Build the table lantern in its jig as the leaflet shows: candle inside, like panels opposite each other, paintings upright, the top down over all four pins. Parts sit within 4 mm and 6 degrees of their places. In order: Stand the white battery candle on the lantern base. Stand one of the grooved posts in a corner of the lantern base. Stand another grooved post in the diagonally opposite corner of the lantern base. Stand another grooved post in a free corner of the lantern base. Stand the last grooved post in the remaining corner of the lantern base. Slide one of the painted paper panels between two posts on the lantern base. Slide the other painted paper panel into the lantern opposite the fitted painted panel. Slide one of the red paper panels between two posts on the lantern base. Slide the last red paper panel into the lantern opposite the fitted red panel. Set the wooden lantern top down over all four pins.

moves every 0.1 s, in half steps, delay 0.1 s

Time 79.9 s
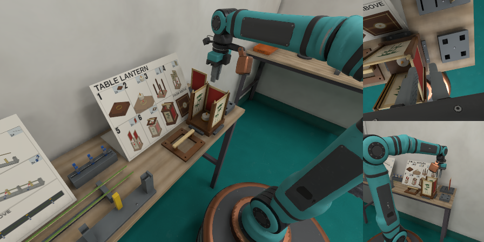C541 R539601444500600500565500576020

R456496645
R456502645
R459522637
R463544623
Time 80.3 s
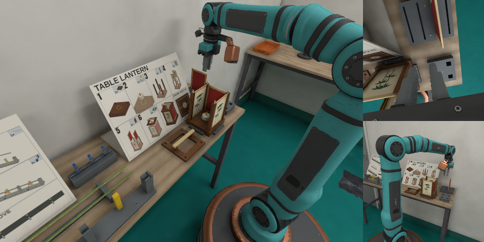C541 R533602464500600499565500576020

R474568591
R483584558
R491582528
R496568510
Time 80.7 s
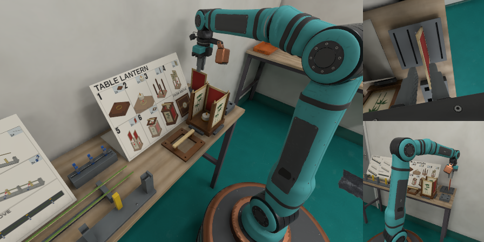C541 R529614476500600499565500576020

R498544502
hold
hold
hold
